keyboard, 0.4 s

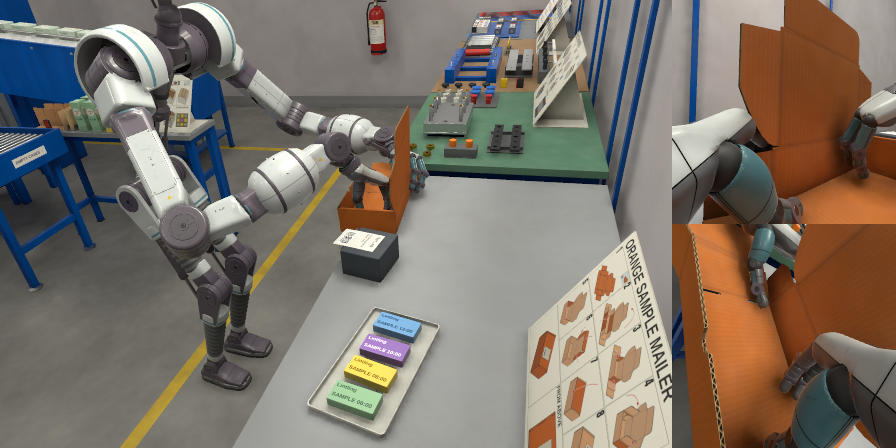R 42 730 1262, 4 96 -27, 91 8 42, 56, tips 22 20 153, 30 96 155, 6 96 154. L 153 734 1426, -12 63 -76, -69 50 52, 33, tips 26 -32 152, 29 -85 155, 6 -86 154. Base. Camera 1565, -5 51 86, 99 10 0

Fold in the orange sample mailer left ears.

R> a11 s26 i2 e1 L> a9 s31 e1 z5
